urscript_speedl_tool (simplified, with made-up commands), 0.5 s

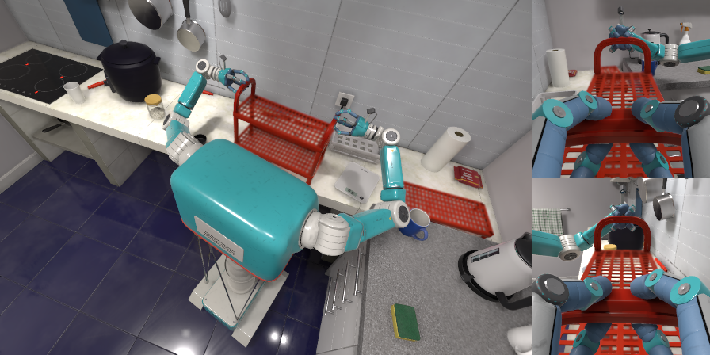R 338 615 803, -89 -3 45, 31 70 64, 25, tips 0 -19 122, 18 0 122, 0 20 122, -20 0 121. L -38 616 1000, 89 -2 -46, -34 -69 -63, 25, tips 0 19 122, 19 0 122, 0 -19 122, -18 0 121. Base. Camera 971, 7 79 62, 100 -9 0

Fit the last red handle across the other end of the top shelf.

right: speedl(in_tool([0.002, -0.007, 0.004, 0.00, 0.00, 0.00]), a=5)
right: rq_move(235)
right: set_thumb([0.000, 0.000, 0.000])
right: set_index([0.000, 0.000, 0.000])
right: set_middle([0.000, 0.000, 0.000])
right: set_ring([0.001, 0.000, -0.004])
left: speedl(in_tool([0.004, 0.008, -0.003, -0.01, 0.01, -0.01]), a=5)
left: rq_move(235)
left: set_thumb([0.000, 0.000, 0.000])
left: set_index([0.000, 0.000, 0.000])
left: set_middle([0.000, 0.000, 0.000])
left: set_ring([0.000, 0.000, 0.000])
set_base([0.000, 0.000, 0.000])
